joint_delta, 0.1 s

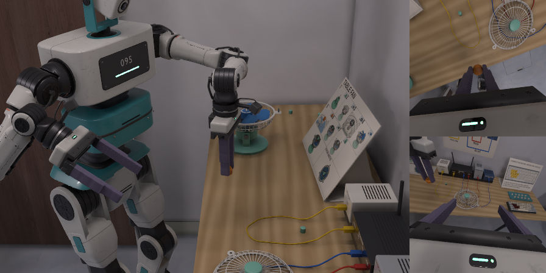R joints -9 47 38 140 -108 80 -4, 432 -326 325, 77 31 -55, 42 -90 9, 128. L joints 82 6 -74 73 -102 102 81, 498 -8 218, 0 -1 -100, 28 -96 0, 29. Torso joints 391. Base. Camera 1150 -987 917, -53 72 -45, 82 57 -5

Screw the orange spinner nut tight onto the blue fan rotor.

R501501498500499500502500 L499501500500500499499488 B500500508
